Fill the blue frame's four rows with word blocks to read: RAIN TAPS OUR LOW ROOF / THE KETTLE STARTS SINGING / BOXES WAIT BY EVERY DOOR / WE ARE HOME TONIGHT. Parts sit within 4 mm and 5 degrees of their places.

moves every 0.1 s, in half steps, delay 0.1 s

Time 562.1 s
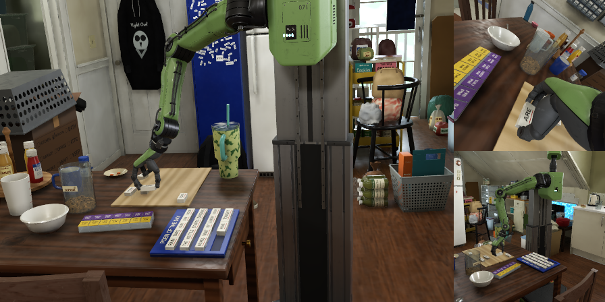C516 R418647656507600495404508526051t516513624i524579625m506579625r490543556e455533684

R522496522503536514500
R528504530504536512500t500514499m500493499
R532514538506534509500
R533526541508524503500
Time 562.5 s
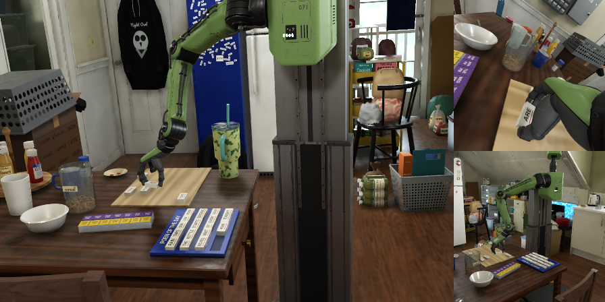C516 R422647661497600496414500550051t516513624i524579625m506579625r490543556e459536686

R528532538507514497500
R516524523
R507510507501502498500
hold
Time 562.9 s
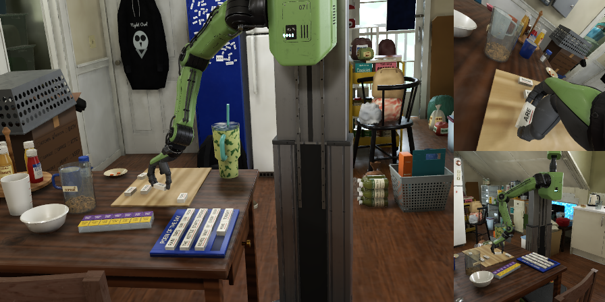C516 R427652668497600500421497561051t516513624i524579625m506579626r490543556e467543688

hold
R501514503501498498500
R501530503502496494500
R501534503
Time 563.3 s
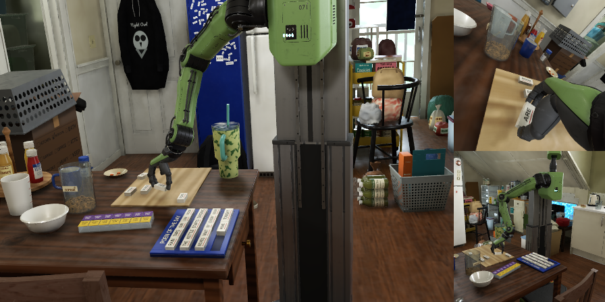C516 R427653668497600501420497561051t516513624i524579625m506579626r490543556e467544688

R499526502501498496500
R500518500
R498510499
hold
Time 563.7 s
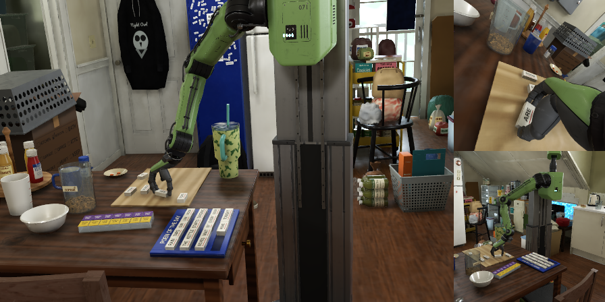C516 R427659669500600501419500559051t516513624i524579625m506579626r490543556e470549686

R500502500
hold
hold
R500498500t499511499i499495500m500495499
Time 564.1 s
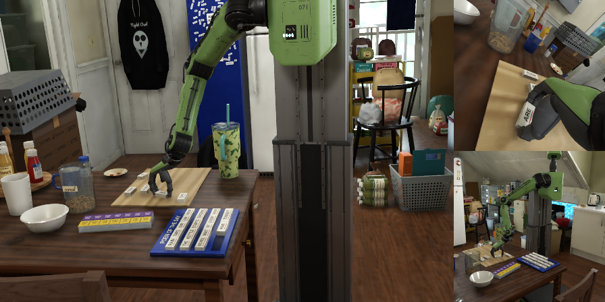C516 R427660669501600501419500559051t516513624i524579625m506579626r490543556e471550686

Rt500504500i500498500m500498500
Rt500499500i500501500m500501500
Rt501498500i500502500m500502500
Rt500497500i500503500m500503500
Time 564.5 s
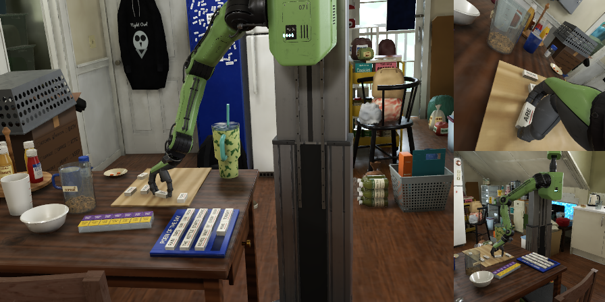C516 R427660669501600501419500559055t516511625i524580625m506580626r490543556e471550686

Rt500496500i500504500m500504500
Rt500498500m500504500r500499502
Ri500502500r500499505
Rt500501500i500501500r500499505
Rr500499505
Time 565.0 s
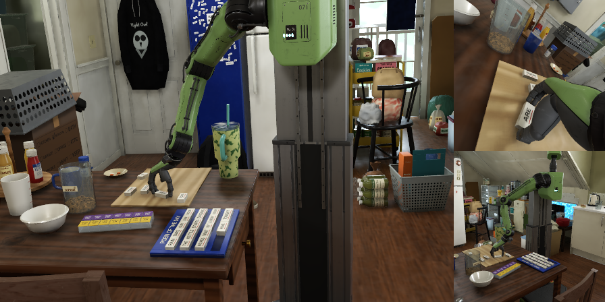C516 R427659669501600501419500559062t516508625i524584626m506585626r490542558e471549686

Rr500499505
Rr500498504
hold
Rt499500500
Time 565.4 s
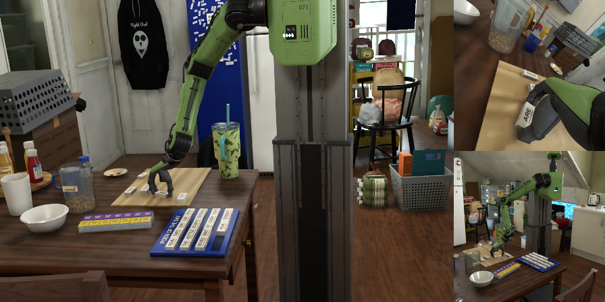C516 R427659669501600501419500559061t516509625i524584626m506585626r490541565e471549686

R500496500r500500501
R501488498
R501478498499500502500
R502468501499500504500
R501458503499500504500
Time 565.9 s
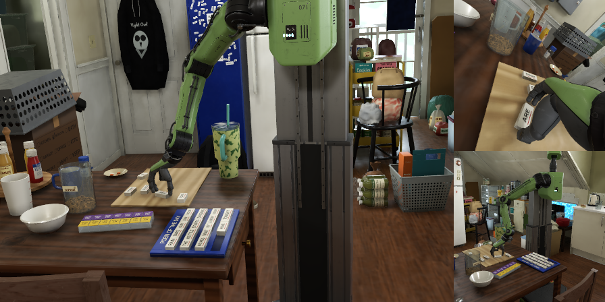C516 R427656669500600501419499559061t515509625i524584626m506585626r490540566e469546687

R502454501499500504500
R500468500
R501486498499500502500
hold
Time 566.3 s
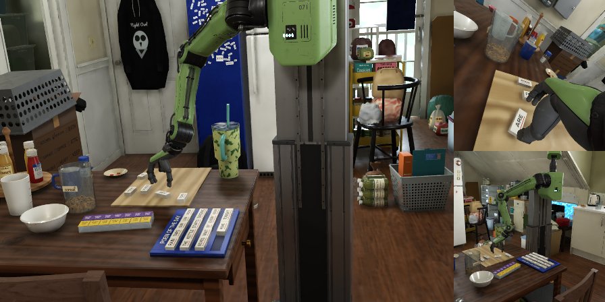C516 R427649669497600500419497559061t515509625i524584626m506585626r490540566e465539688

hold
R492494476499496502500t500504500i500496500m500496500
R485486447495494504500t500512500i500488500m500488500
R477478418492490504500i500488500m500488500
